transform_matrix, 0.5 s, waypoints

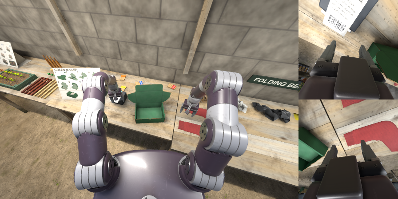R 439 -282 960, 1 0 -100, -40 -92 0, 76. L 569 258 944, 1 0 -100, 14 -99 0, 76. Base. Head 0 51. Camera 18 -3 1652, 62 0 -78, 0 -100 0
right matrix: 0.917 -0.399 0.010 0.439 -0.399 -0.917 -0.002 -0.282 0.010 -0.002 -1.000 0.960; gripper: 0.076
left matrix: 0.990 0.144 0.009 0.569 0.144 -0.990 -0.002 0.258 0.009 0.003 -1.000 0.944; gripper: 0.076
base: 0.000 0.000 0.000
head: 0.001 0.899

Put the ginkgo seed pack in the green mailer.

right matrix: 0.917 -0.399 0.010 0.439 -0.399 -0.917 -0.003 -0.282 0.010 -0.001 -1.000 0.960
left matrix: 0.990 0.144 0.008 0.569 0.144 -0.990 -0.003 0.258 0.008 0.004 -1.000 0.944
base: 0.053 0.122 -0.176
head: -0.001 0.899
